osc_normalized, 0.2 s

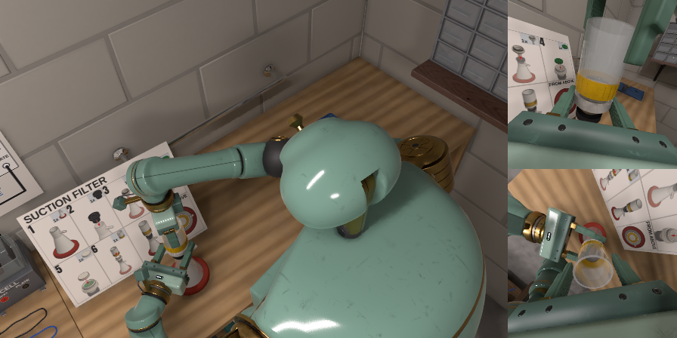R 462 74 249, 0 0 -100, 89 -47 0, 69. L 465 67 169, 44 -90 1, -90 -44 0, 57. Camera -132 327 1187, 47 -43 -77, -73 -68 -7

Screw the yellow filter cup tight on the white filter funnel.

[0.004, -0.002, 0.005, 0.007, -0.001, 0.006, -0.08, 0.000, 0.000, 0.000, 0.000, 0.000, 0.000, 0.14]
